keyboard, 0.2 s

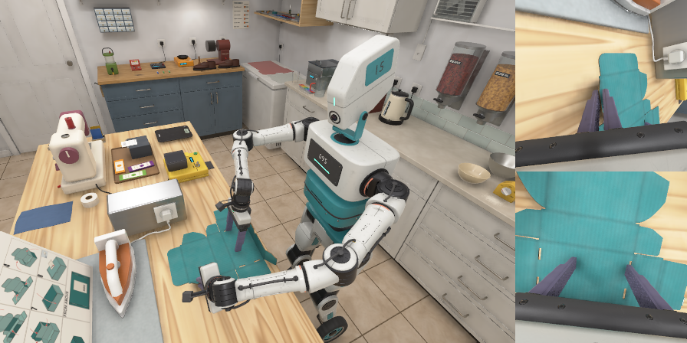R -66 858 704, -15 99 -7, -40 0 92, 100. L -159 840 500, -40 74 54, -30 -67 68, 8. Base. Camera 874, 2 59 80, 100 -4 0

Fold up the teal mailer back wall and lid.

L> x8
